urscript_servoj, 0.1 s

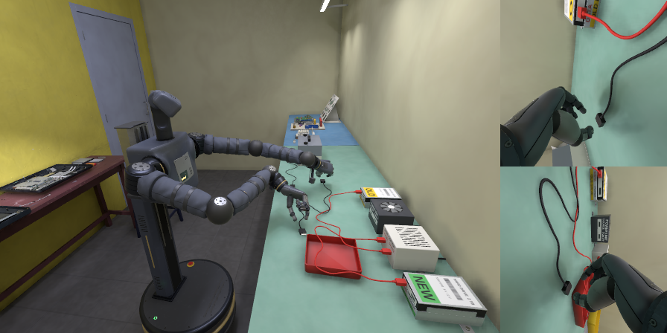R joints 74 9 -80 82 17 -98 30, 645 -57 53, 23 -68 -70, 95 32 0, 16, tips 15 25 125, 15 68 126, 6 43 74, -10 41 66, -21 39 59. L joints 78 26 -78 55 21 -82 25, 736 369 52, -11 71 -70, -99 -16 0, 16, tips 15 -25 124, 15 -69 126, 7 -44 75, -10 -40 66, -21 -39 59. Torso joints 587. Base. Camera 706 -928 627, -26 89 -37, 96 26 -6
servoj([1.2904, 0.1494, -1.4007, 1.4301, 0.2900, -1.7084, 0.5210]) # right
rq_move(212) # right
set_thumb([0.015, 0.025, 0.125]) # right
set_index([0.015, 0.068, 0.126]) # right
set_middle([0.006, 0.043, 0.074]) # right
set_ring([-0.010, 0.041, 0.066]) # right
set_little([-0.021, 0.039, 0.059]) # right
servoj([1.3592, 0.4509, -1.3552, 0.9531, 0.3705, -1.4244, 0.4422]) # left
rq_move(212) # left
set_thumb([0.015, -0.025, 0.124]) # left
set_index([0.015, -0.069, 0.126]) # left
set_middle([0.007, -0.044, 0.075]) # left
set_ring([-0.010, -0.040, 0.066]) # left
set_little([-0.021, -0.039, 0.059]) # left
set_torso([0.587])
set_base([0.000, 0.000, 0.0000])

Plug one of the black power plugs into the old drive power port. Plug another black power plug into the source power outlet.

servoj([1.2985, 0.1491, -1.3933, 1.4337, 0.2957, -1.7168, 0.5135]) # right
rq_move(213) # right
set_index([0.016, 0.069, 0.126]) # right
set_ring([-0.010, 0.042, 0.065]) # right
set_little([-0.021, 0.039, 0.060]) # right
servoj([1.3672, 0.4521, -1.3504, 0.9569, 0.3732, -1.4334, 0.4326]) # left
set_thumb([0.014, -0.025, 0.124]) # left
set_index([0.015, -0.068, 0.125]) # left
set_base([0.000, 0.000, -0.0004])
